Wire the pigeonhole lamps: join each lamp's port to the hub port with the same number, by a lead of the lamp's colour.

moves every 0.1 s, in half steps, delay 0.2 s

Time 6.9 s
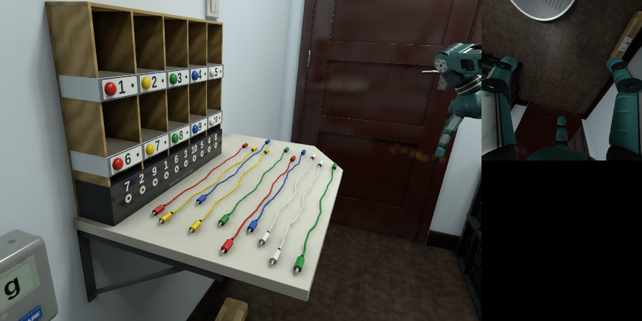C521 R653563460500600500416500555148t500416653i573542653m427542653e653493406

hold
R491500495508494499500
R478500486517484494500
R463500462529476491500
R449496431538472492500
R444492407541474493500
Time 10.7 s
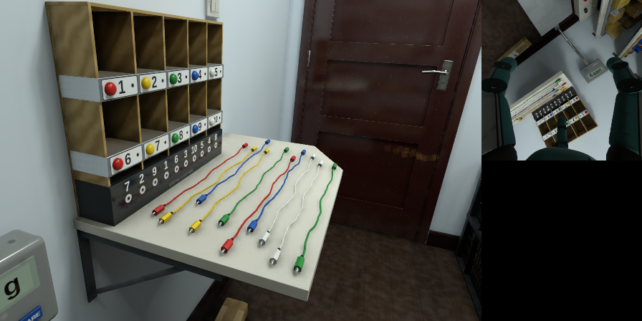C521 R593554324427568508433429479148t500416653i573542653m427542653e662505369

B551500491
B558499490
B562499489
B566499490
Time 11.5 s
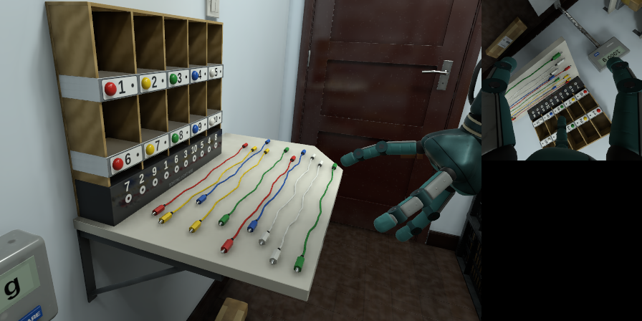C521 R551554358428568512431430483148t500416653i573542653m427542653e625505396

B564500490
B560500491
B554500490
B547500491
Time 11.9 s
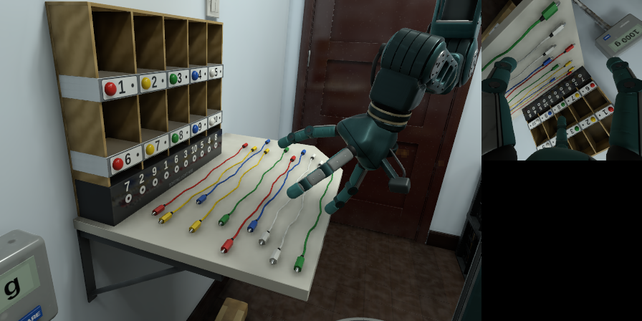C521 R527554377428568514431430485148t500416653i573542653m427542653e602505415

B540500493
B531500495
B522500496
B513500497
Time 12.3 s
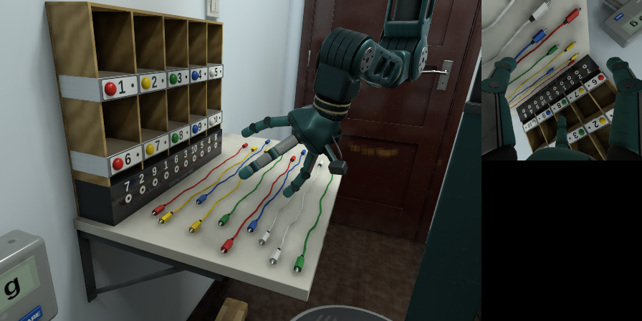C521 R511554392428568516430430487148t500416653i573542653m427542653e586505428

hold
hold
hold
R502500499
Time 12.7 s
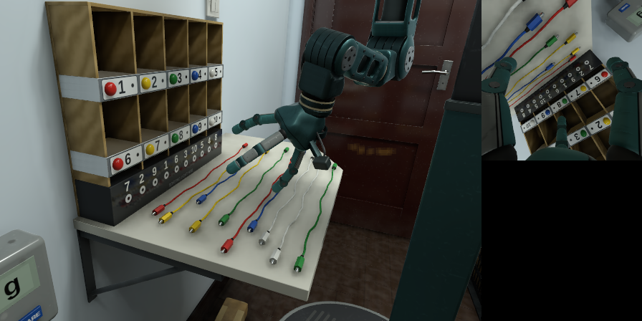C521 R507554396429568516430430487148t500416653i573542653m427542653e581505433

hold
hold
Rt500505500i495497500m505497500
Rt500516504i483490504m517490504
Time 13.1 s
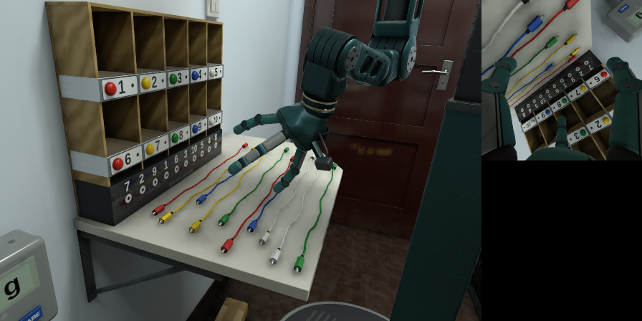C521 R508554395428568517430430487148t500416653i573542653m427542653e581505432

Rt500539507i474485506m526485506
Rt500539505i474485504m526485504
Rt500541499i474485501m526485501
Rt500544489i474485498m526485498
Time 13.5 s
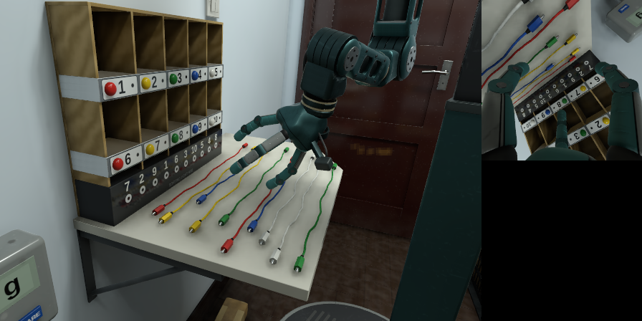C521 R508554395428568517430430487105t500442659i554531657m446531657e581505432

Rt500543482i475485495m525485495
Rt500539474
Rt500533468
Rt500525472
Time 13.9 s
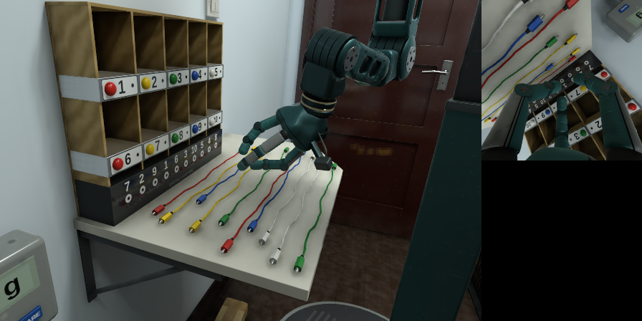C521 R508554396428568517430430487022t500497646i523513655m477513655e581505432

Rt500517479
Rt500507486
R503498498
R520486495t500500494
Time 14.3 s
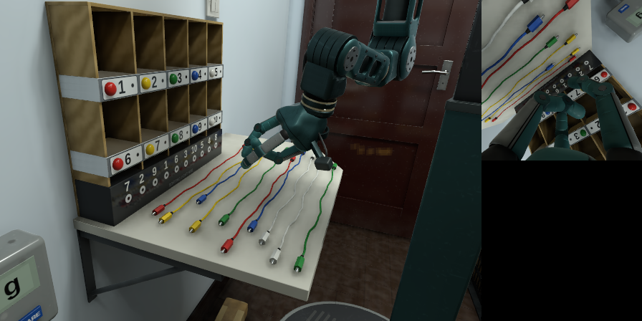C521 R508554395428568517430430487030t500528613i518510653m482510653e581505432

R528478492t500500496
R483500499500492493500
R426532510500484484500
R394548515498474478500
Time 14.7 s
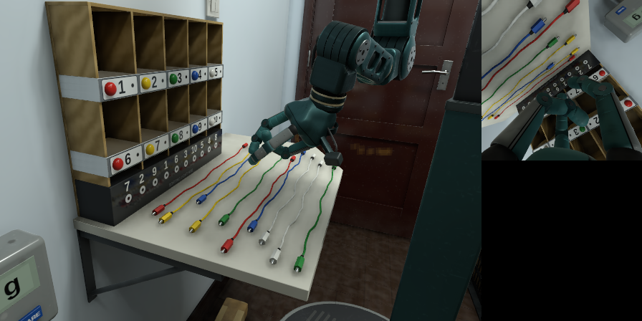C521 R511552394429568516430430486030t500529605i518510653m482510653e582505434

R387552515495466477500t500500501
R388552517491458477500
R391552517487454480500
R397548519486458485500t500500502
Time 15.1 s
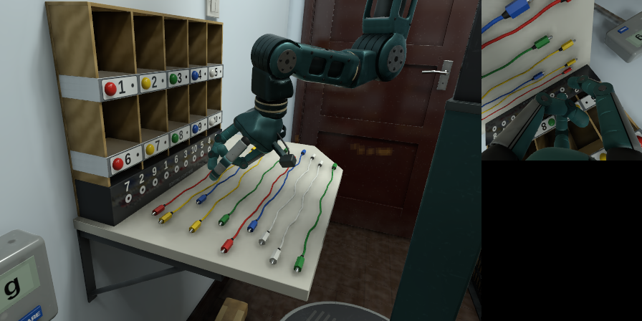C521 R489563397439579500424441472030t500529605i518510653m482510653e571505425

R403546517484464489500
R420538514487474494500
R442528509492482498500
R472516503
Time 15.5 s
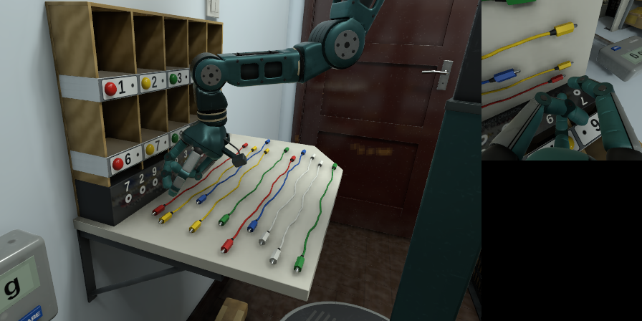C521 R467573400452583474429445457030t500529607i518510653m482510653e547500421

R492504502
R503498501500500500500
hold
hold
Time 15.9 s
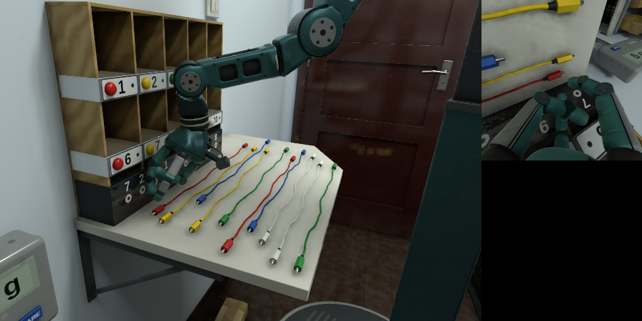C521 R461576401454583469431444454030t500529607i518510653m482510653e536495421

R504518502504500495500
R507534507506498491500
R506540506
R502536503
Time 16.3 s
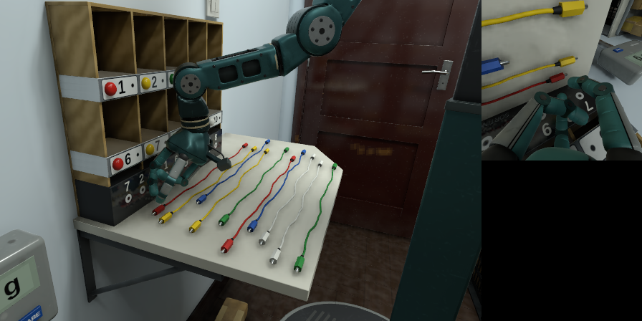C521 R462579401456585470430447453030t500529607i518510653m482510653e536494421

R500526500
R500514500
hold
R503504501501500497500
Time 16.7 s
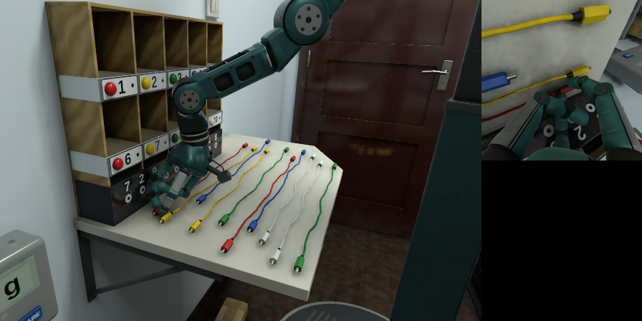C521 R462585402457585471429448452030t500529607i518510653m483510653e529490420

Ri499499500m501499500
Ri498499499m501499499
hold
hold
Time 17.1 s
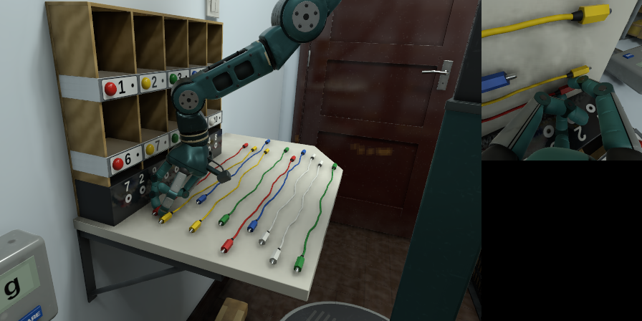C521 R462585402457586471429448452030t500529607i518510653m483510653e527488420

R501500502i497499499m502499500
R502498503
Ri500500501m500500501
R501498502i501501501m499501501
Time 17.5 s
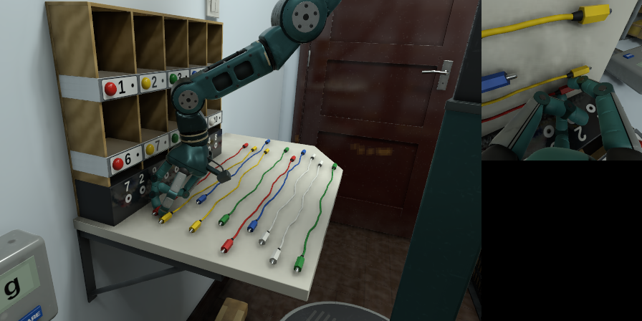C521 R462585402458586471429449452028t500529607i516509652m483510652e527489420

Rm498501501
hold
Rm500500499
hold
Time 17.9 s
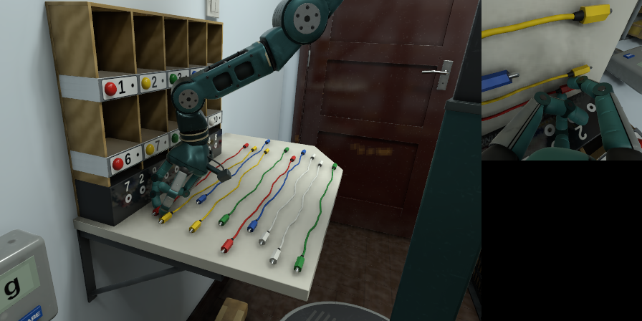C521 R463585403458586471429449452029t500529607i517510653m483510653e528489420

hold
hold
hold
hold
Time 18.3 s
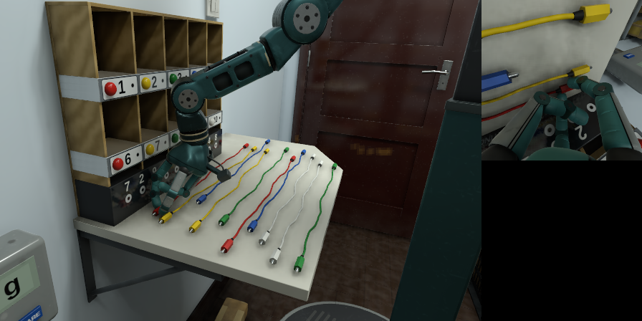C521 R463585403458586471429449452029t500529607i517510653m483510652e528489420

Ri481489491m518490492
Ri478487486m521488487
Ri479488486m521488487
Ri479488485m520488485
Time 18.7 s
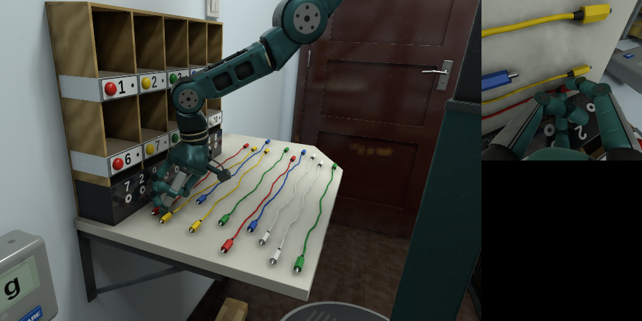C521 R462585403458586471429449452020t500529607i511506651m489507650e528489420

Rm520488485
hold
hold
Rt500500499
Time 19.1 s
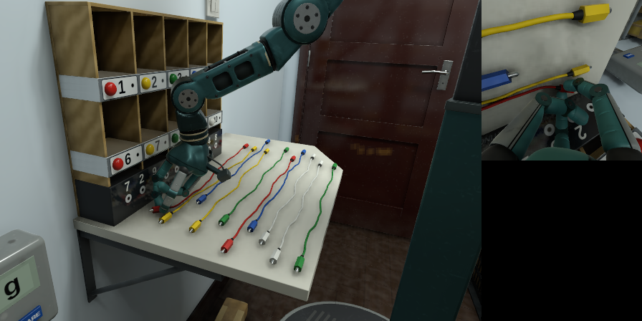C521 R462585402458586471429449452019t500529607i511506650m489506650e528489420

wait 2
R500498500
R500494500
R499482498
R502470503501504502500
R520470525505522504500
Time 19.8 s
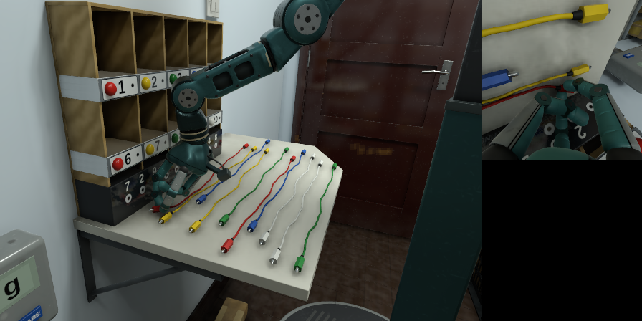C521 R463585403458586471429449452019t500529606i511506650m489506650e529490420

R535478546509542506500
R533484555508558505500
R521488553503566501500
R513492548500568496500
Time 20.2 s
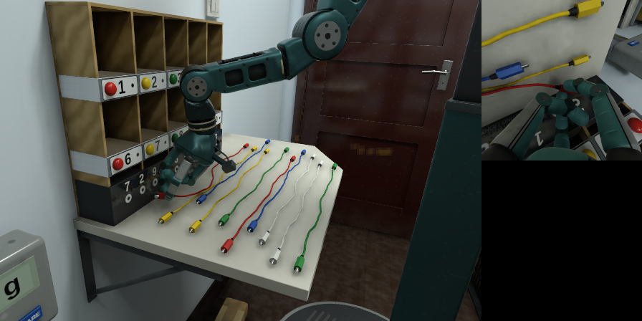C521 R466579408452586481423449462019t500529606i510506650m490506649e541497422

R511492545499566494500
R517490551499564491500
R523488556503558489500
R523490554505540492500
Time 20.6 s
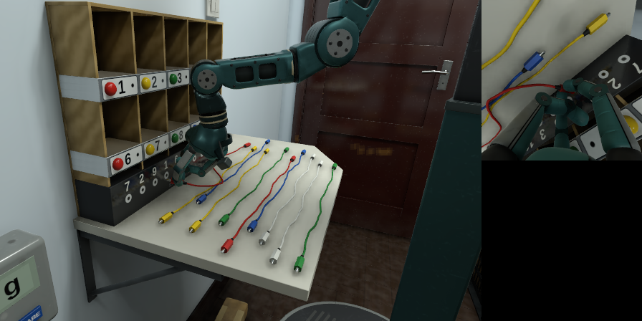C521 R470576419451587507413451503019t500529606i510506650m490506649e546499424

R519492542505520497500
R511496526
hold
R500500500502500499500
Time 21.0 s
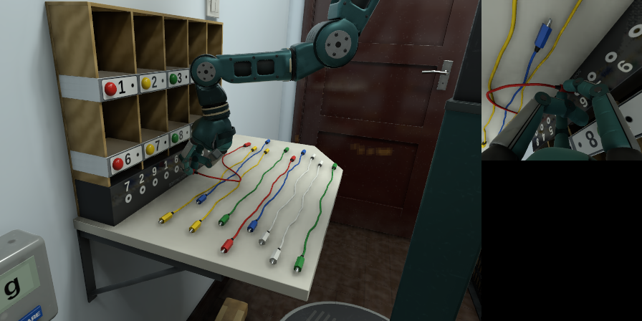C521 R475574431460589523416455529019t500529606i510506650m490506649e547500427

hold
hold
hold
hold
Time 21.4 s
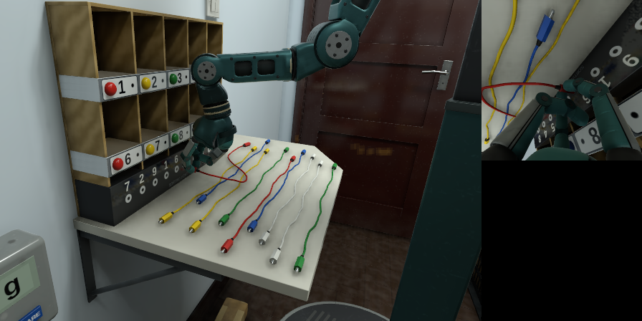C521 R475574432461589524416455529019t500529606i510506650m490506649e547500427

hold
hold
R485510502506506491500
R474518507512510485500
R474512507508506490500
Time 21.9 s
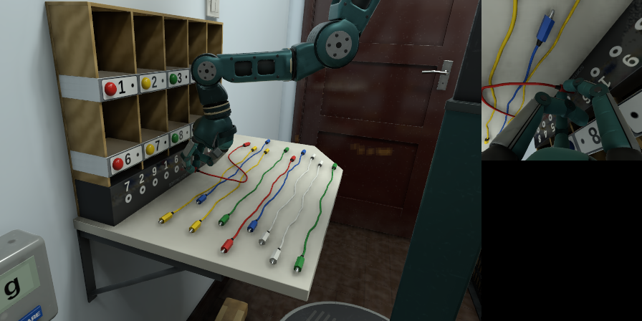C521 R475574432461589524416455529019t500529606i510506650m490506649e547500427

R483504506502502496500
R487498506
R487496506
hold
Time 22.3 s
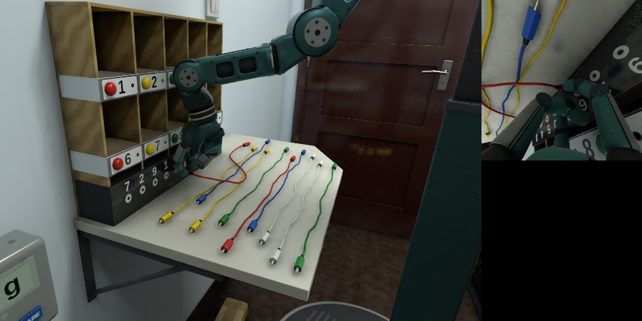C521 R471577433469590531414459530019t500529606i510506650m490506649e535494426

hold
hold
R491498501
hold
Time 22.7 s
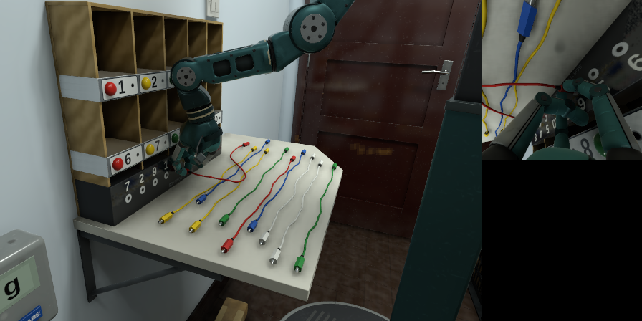C521 R470577434469590531414460531019t500529606i510506650m490506649e533493426

hold
hold
hold
hold
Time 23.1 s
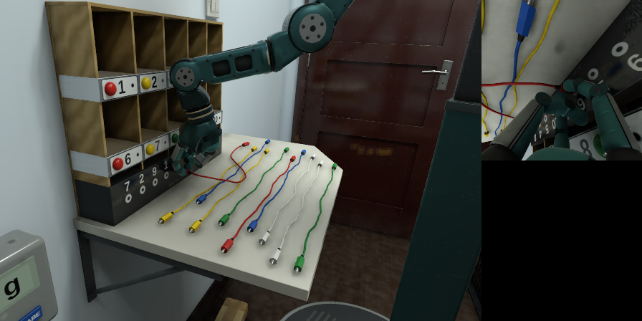C521 R470577434469590531414460531019t500529606i510506650m490506649e533493426

hold
hold
hold
hold
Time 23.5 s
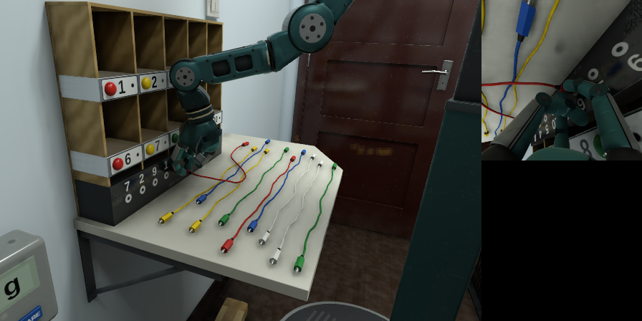C521 R470577434469590531414460531019t500529606i510506650m490506649e533493426

hold
hold
hold
hold
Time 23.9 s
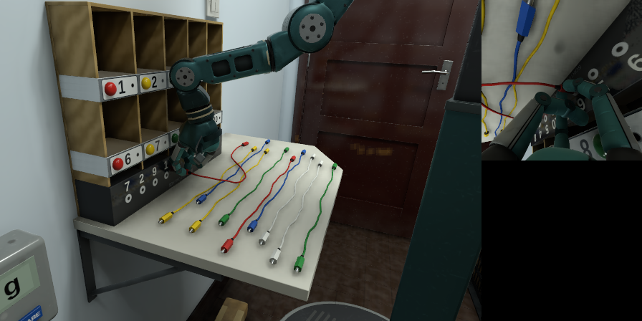C521 R470577434469590531414460531019t500529606i510506650m490506649e533493426

hold
hold
hold
hold
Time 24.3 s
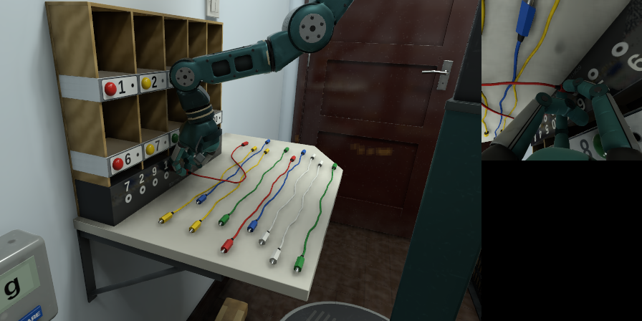C521 R470577434469590531414460531019t500529606i510506650m490506649e533493426

R489496502
R488496503
R486494504
R483492503
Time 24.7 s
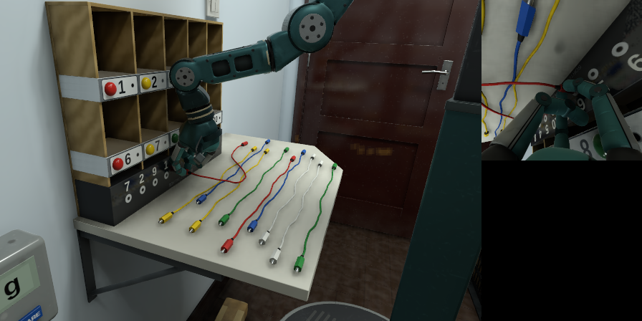C521 R470577434469590531414460531019t500529606i510506650m490506649e533493426

R483494503
hold
R484496505
hold
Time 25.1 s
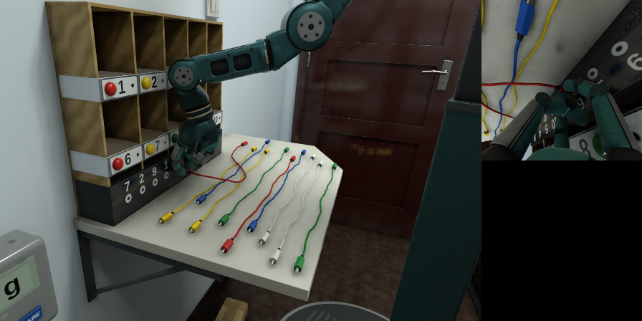C521 R469577434470590531413461531019t500529606i510506650m489506649e532492426

hold
hold
hold
hold
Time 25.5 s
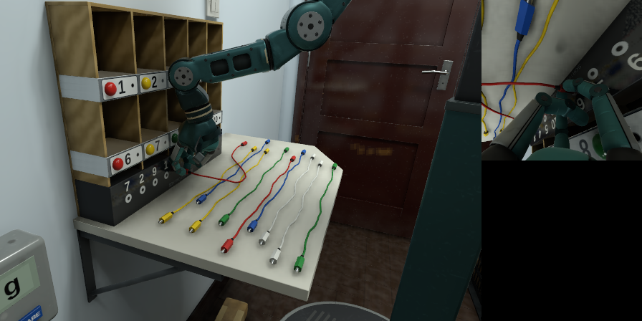C521 R469577434470590531413461531019t500529606i510506650m490506649e532492426

hold
R483492503
R480490503
R480492503
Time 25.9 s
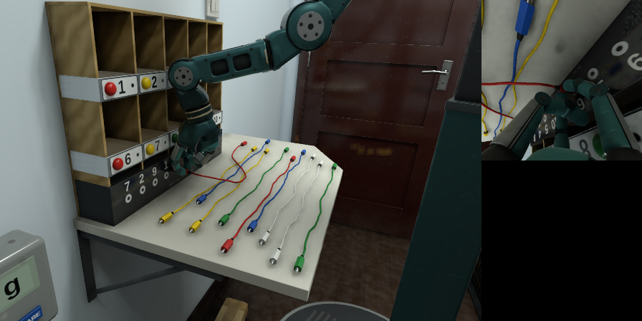C521 R469577434470590531413461531019t500529606i510506650m490506649e532492426

R482496502
R482496502t500500499
R482498504
R481498507
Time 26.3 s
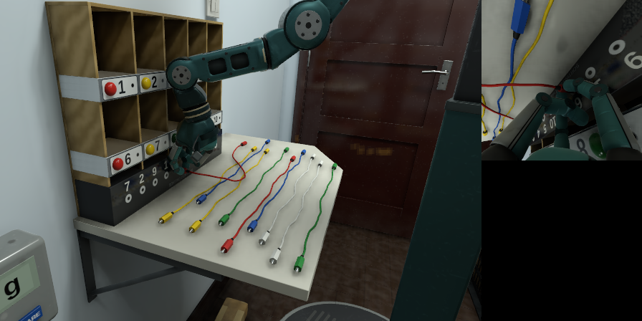C521 R468576434470590531413461531019t500529606i510506650m489506649e531492426

R479498508t500500501
R479496508
R477494509
R478494506
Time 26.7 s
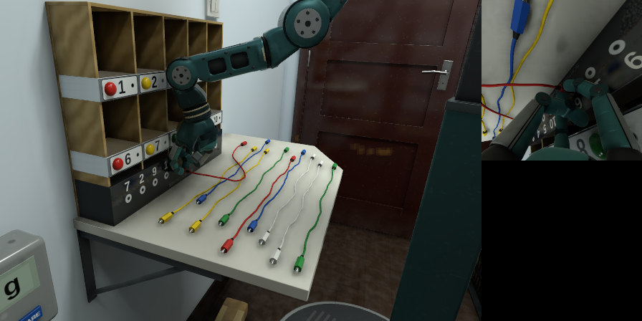C521 R468576434470590531413461531019t500529605i510506650m490506649e530491426

R482496504
R491498501
R499500498
R502500499
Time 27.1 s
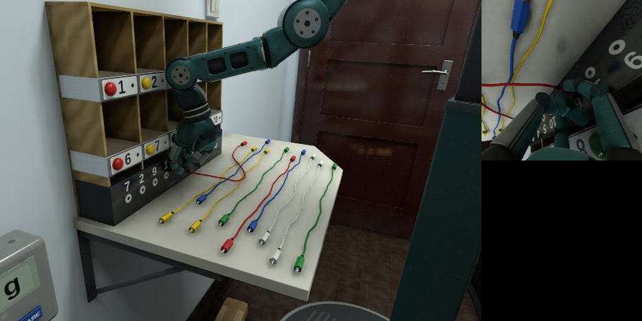C521 R468576434470590531413461531019t500529606i510506650m490506649e530491426

hold
hold
Ri496498496m503498496
Ri510506498m490506498
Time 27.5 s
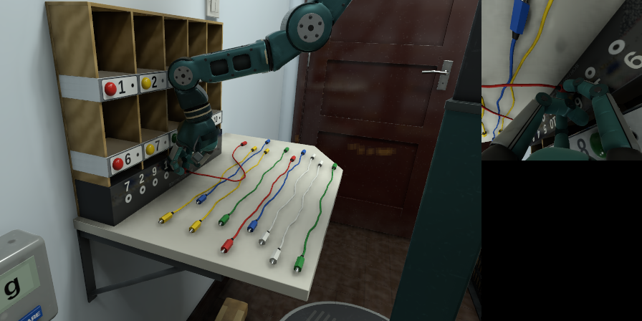C521 R468576434469590531414459531019t500529606i510506650m490506649e533493426

hold
R500500500i510506498m490506498
Ri506503502m495503502
Ri500500503m500500504
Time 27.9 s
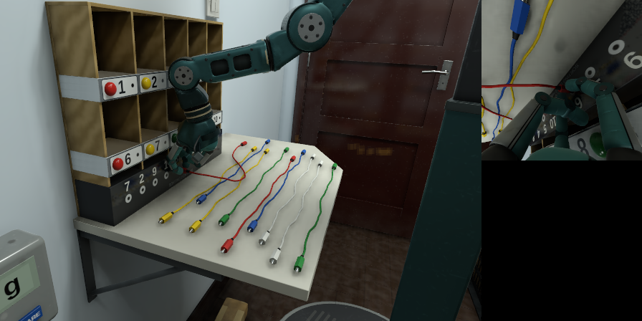C521 R468576434468590531414459531028t500529606i516509648m484509647e533493426

Ri497498504m504498504
Rt500500499m504498503
hold
hold
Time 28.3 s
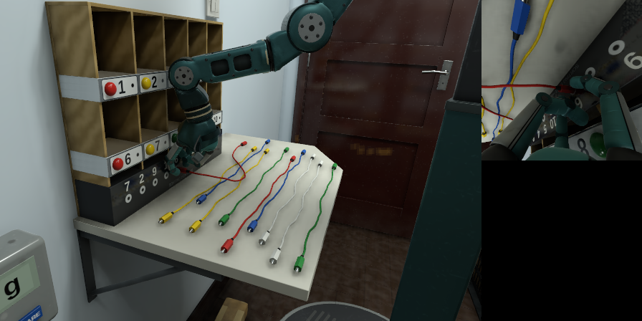C521 R469576434468590531414459531034t500529606i520512651m480512651e533493426

Rt500500501
hold
R502496499
R511482491
R525466483500496500500
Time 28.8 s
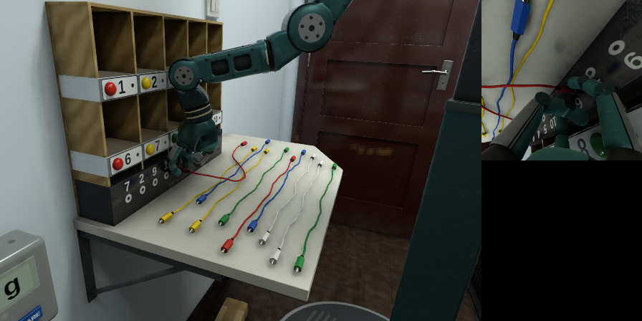C521 R469576434468590531414459531030t500529606i518510652m482510652e533493426

R538464474494476501500
R545470470485454502500
R538480477483440503500
R525488487486432504500
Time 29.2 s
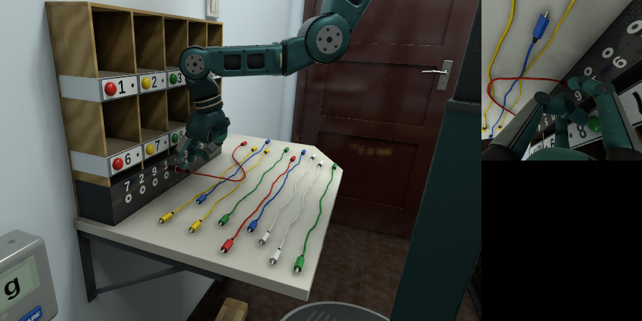C521 R474570430464590524411459521030t500529606i517510652m482510652e542498425

R515494491489428502500
R510496489490430504500
R504500488493430504500
R502504487494428506500
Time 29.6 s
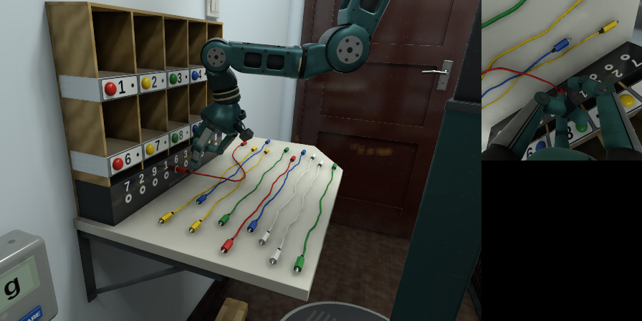C521 R479567426458590494412458479030t500529606i517510652m482510652e553502428

R500508488495428508500
R500514488495430508500
R501520486494432506500
R501526483493438504500
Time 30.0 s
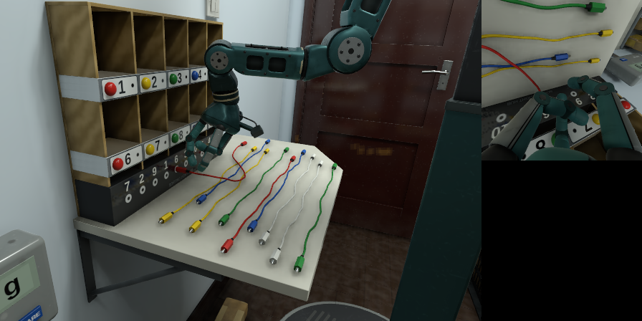C521 R480568422464588468437452439030t500529606i517510652m482510652e555502429

R505532481490454504500
R506532480489472502500
R506520487494486501500
hold
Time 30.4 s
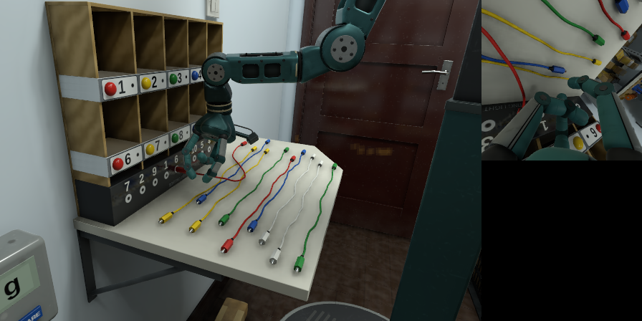C521 R481574418478584451466446423030t500529606i517510652m482510652e552502430

hold
hold
R504516502503500498500
R507534503509498495500
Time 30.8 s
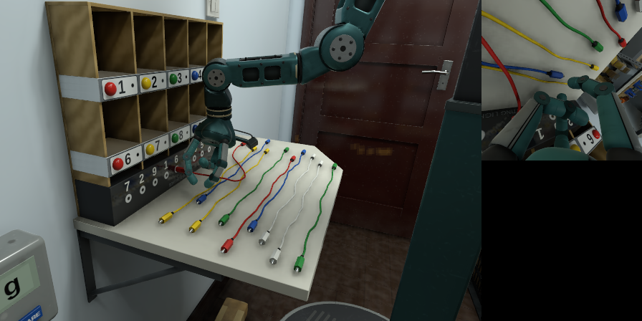C521 R481576417480583448470444423030t500529606i517510652m482510652e552501430

R504540502508498498500
R501536502
R501526502
R501516502
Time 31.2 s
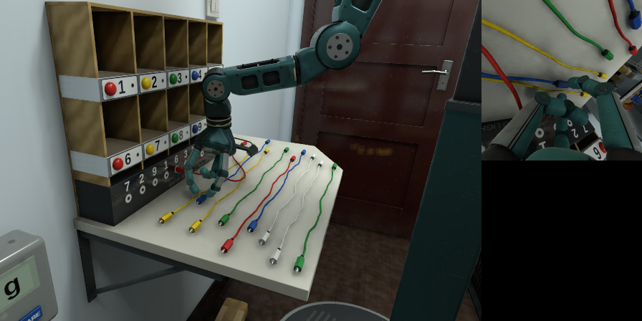C521 R482583417482586452470448420030t500529606i517510652m482510652e549501429

hold
Ri499500501m500500501
Rm501500501
Ri498499502m501499502
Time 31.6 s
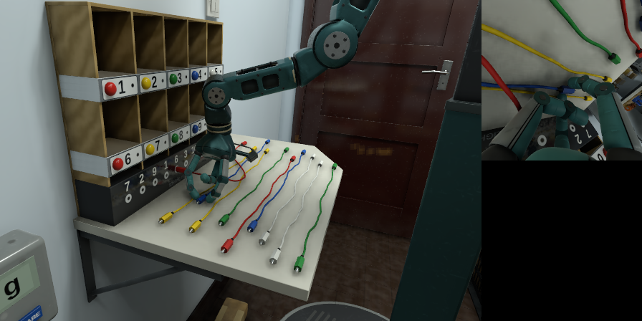C521 R482586418481585452470448420030t500529606i518510652m483510652e548500430

hold
R502500499
R501500497i498499499
R499500498i498499497m500500498
Ri499500496
